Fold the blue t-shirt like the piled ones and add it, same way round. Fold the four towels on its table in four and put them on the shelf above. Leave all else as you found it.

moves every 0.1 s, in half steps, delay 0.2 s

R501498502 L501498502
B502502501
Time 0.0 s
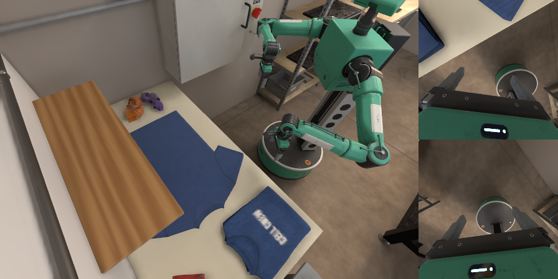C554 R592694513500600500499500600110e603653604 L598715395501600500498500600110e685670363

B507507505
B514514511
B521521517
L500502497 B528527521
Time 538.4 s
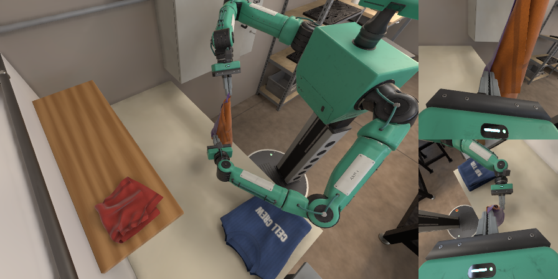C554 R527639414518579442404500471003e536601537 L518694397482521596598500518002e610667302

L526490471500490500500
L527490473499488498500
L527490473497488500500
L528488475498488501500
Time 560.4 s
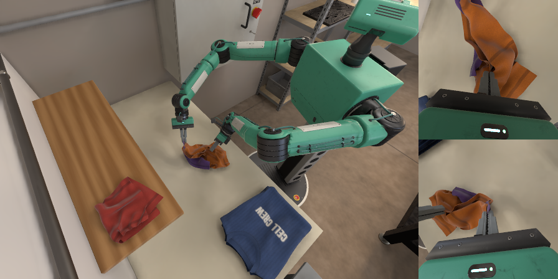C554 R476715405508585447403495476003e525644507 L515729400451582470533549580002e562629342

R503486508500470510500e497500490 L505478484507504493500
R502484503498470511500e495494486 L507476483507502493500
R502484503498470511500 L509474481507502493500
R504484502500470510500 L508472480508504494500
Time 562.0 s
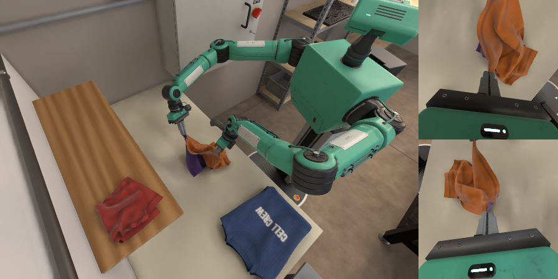C554 R477699406524588458447476419003e522638501 L519703379467594493553525581002e577609310

R509446479503518498500 L493438443501518494500
R508444480503520500500 L491438447499520496500
R507440483504522502500e498460497 L488434449499520498500
R508434484504522502500 L486432451499520498500
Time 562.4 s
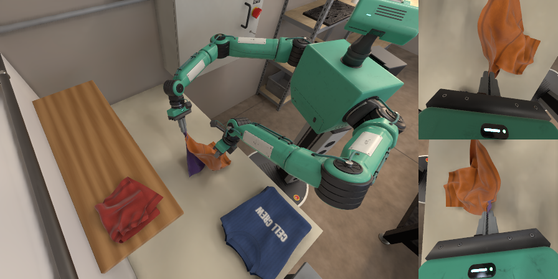C554 R478687401518589458434479428003e522631501 L518689365470595499566521572002e590601297

R508430484505522504500 L485432452500520500500e531482478
R507434485505520504500 L482438458500518500500
R504458492502512503500 L490460475500512500500
R503484498 L497486492
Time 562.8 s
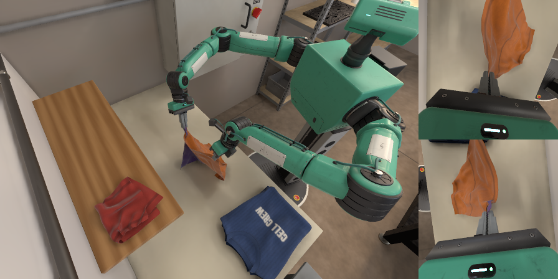C554 R480673398509590458424480439003e522621501 L515674355471596504576521561002e597596292

hold
hold
L503498500
hold
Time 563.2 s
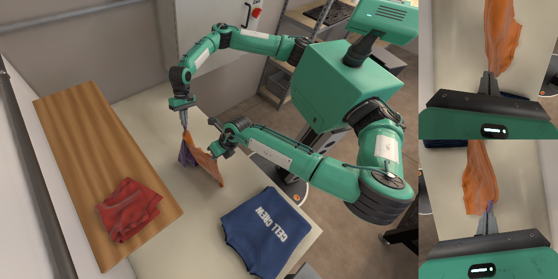C554 R480670397507591459422479441003e522620501 L513671353471596505578521559002e598596291

hold
L503498500
L503498500
hold
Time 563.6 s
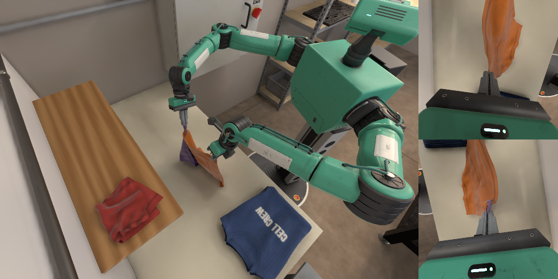C554 R480670397507591459422479441003e522620501 L514671353471596504578521559002e598596291

R504498502
hold
R503496500 L503496500
R503486500e500488493 L503486500e495490504
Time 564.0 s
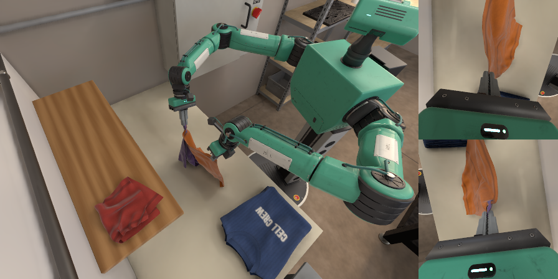C554 R480670397507591459422479441003e522620502 L514671353471596504578521559002e598596291

R503470500e498472494 L503470500e495472504
R503452500e498460494 L503454500e495460504
R504444502e500456493 L504446502e497458502
R503448500e500458493 L503448500e497460502
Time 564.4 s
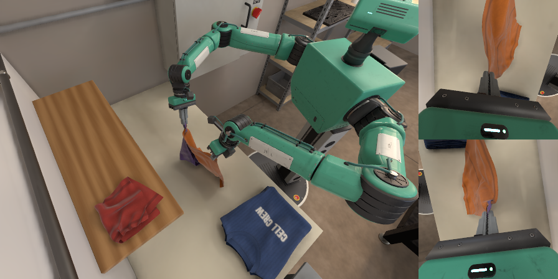C554 R480667397507591459422479441003e522617502 L513668352471596505578521559002e598593291

R501456502e499462491 L503454500e497462502
R500462500e497466492 L500460500e494466502
R503460500e498464494 L501462502e494466502
R503464500e498464494 L503466500e494464502
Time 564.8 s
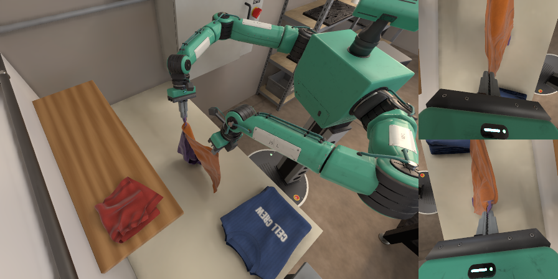C554 R480657397507591459422479441003e522607502 L514658353471596504578521559002e599583291

R504476502e498476494 L504478502e494476502
R503492500
L503500500
L502498499
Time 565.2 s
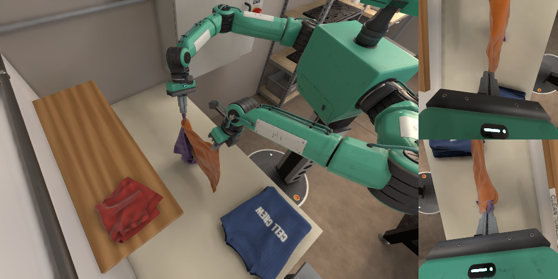C554 R480650397507591459422479441003e522600502 L514651353471596504578521559002e598576291

hold
hold
hold
hold
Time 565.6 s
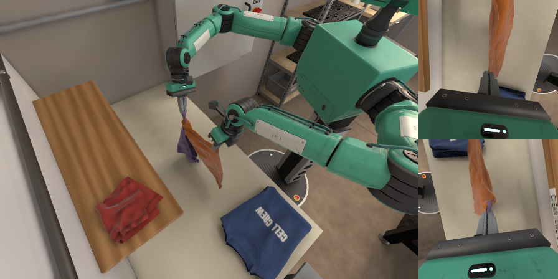C554 R480650397507591459422479441003e522600501 L513651353471596504578521559002e598576291

hold
hold
hold
hold
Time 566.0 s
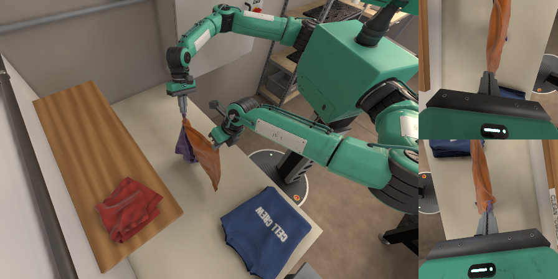C554 R480650397507591459422479441003e522600501 L514651353471596504578521559002e598576291

hold
hold
hold
hold
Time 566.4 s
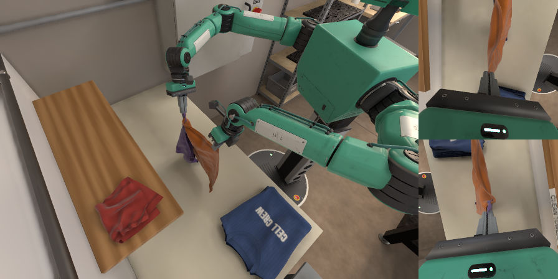C554 R480650397507591459422479441003e522600501 L514651353471596504578521559002e598576291

hold
hold
hold
hold
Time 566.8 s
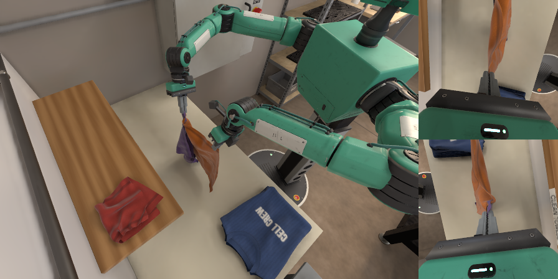C554 R480650397507591459422479441003e522600501 L514651353471596504578521559002e598576291

hold
hold
hold
Le493524497
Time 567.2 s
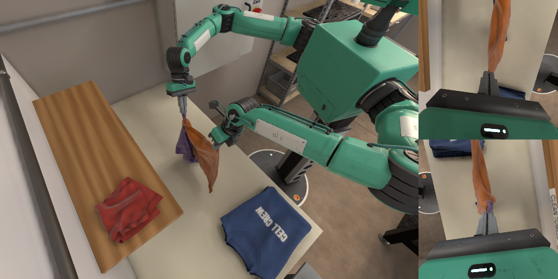C554 R480650397507591459422479441003e522600501 L514651353471596504578521559002e598576291

Le492554489
Le493576483
Le492580486
Le491578491
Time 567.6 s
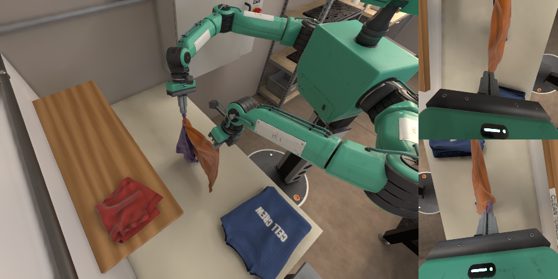C554 R480650397507591459422479441003e522600501 L514651353471596504578521559002e598585288

Le490580497
Re499508496 Le492582499
Re499506496 Le492582503
Le491578509
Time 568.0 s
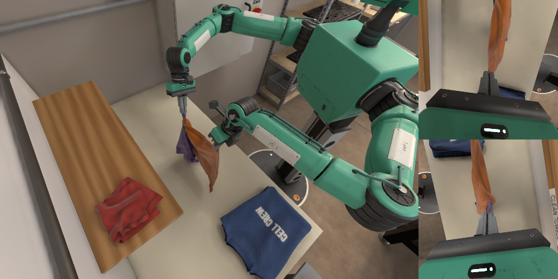C554 R480650397507591459422479441003e522601502 L514651353471596504578521559002e597602286

Le491582514
Le492576516
Re500496493 Le491562519
hold
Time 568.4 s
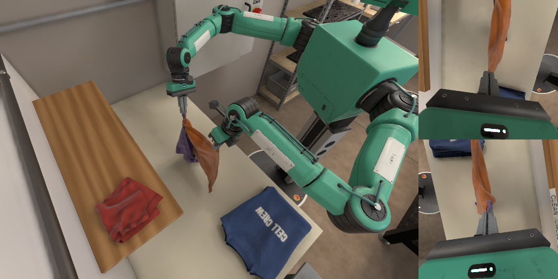C554 R480650397507591459422479441003e522601502 L514651353471596505578521559002e596614287

L503498500
hold
hold
hold
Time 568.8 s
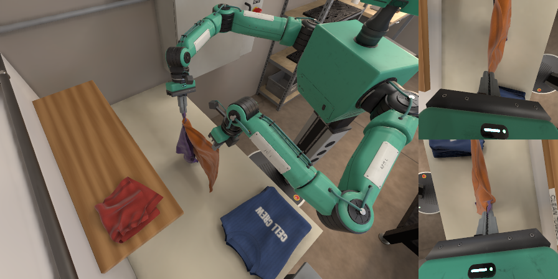C554 R480650397507591459422479441003e522600501 L514651353471596504578521559002e596622289

Re499510496
Re497534492
Re497556492 Le498502501
Re498566487
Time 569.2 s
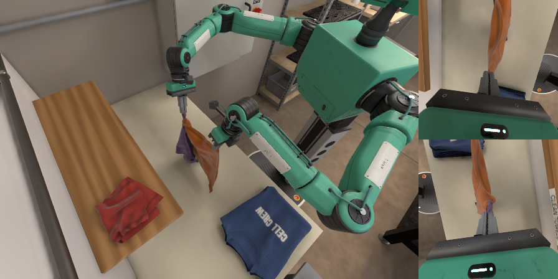C554 R480650397507591459422479441003e522602501 L514651353471596504578521559002e596622289

R503496500e501562487
Re502562482
Re503560480
Re505562476
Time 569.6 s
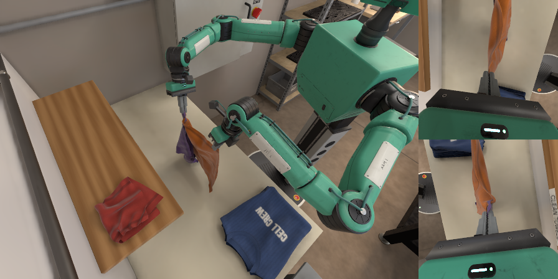C554 R480650397507591459422479441003e522615500 L514651353471596504578521559002e596622289

Re506556474
hold
R501498502
hold
